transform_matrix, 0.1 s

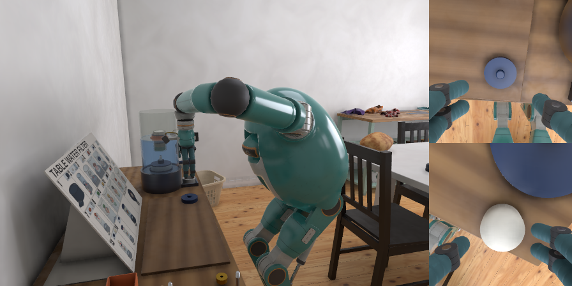R 393 -276 64, 0 0 -100, 53 -85 0, 63, tips 0 -41 146, 12 39 147, -12 39 147. L 427 126 125, -1 1 -100, 1 -100 -1, 65, tips 0 42 145, 12 -41 147, -12 -41 147. Base. Camera 515 1054 438, -19 -95 -23, -98 20 -2
right matrix: 0.847 0.531 -0.002 0.393 0.531 -0.847 0.002 -0.276 -0.001 -0.003 -1.000 0.064; gripper: 0.063; thumb: 0.000 -0.041 0.146; index: 0.012 0.039 0.147; middle: -0.012 0.039 0.147
left matrix: 1.000 0.006 -0.008 0.427 0.006 -1.000 0.011 0.126 -0.008 -0.011 -1.000 0.125; gripper: 0.065; thumb: 0.000 0.042 0.145; index: 0.012 -0.041 0.147; middle: -0.012 -0.041 0.147
base: 0.000 0.000 0.000

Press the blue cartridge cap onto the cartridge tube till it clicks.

right matrix: 0.847 0.531 -0.003 0.393 0.531 -0.847 0.002 -0.276 -0.001 -0.003 -1.000 0.064; index: 0.012 0.040 0.147
left matrix: 1.000 0.005 -0.005 0.426 0.005 -1.000 0.008 0.126 -0.005 -0.008 -1.000 0.075; gripper: 0.066
